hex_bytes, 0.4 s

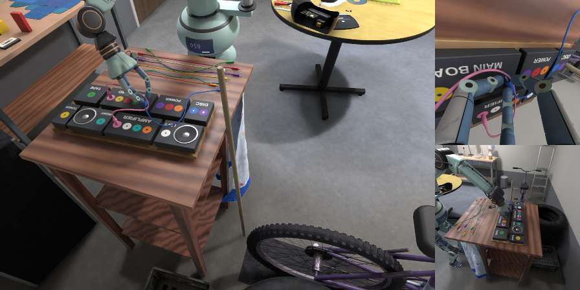R -275 547 662, 42 85 -31, 67 -53 -52, 16, tips 0 -16 145, 14 8 147, -14 8 147. Base. Camera 1478, -4 77 63, 100 5 0

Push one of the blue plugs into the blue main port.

80487379CB007F4804DEA80082D801800800800800800800800800800
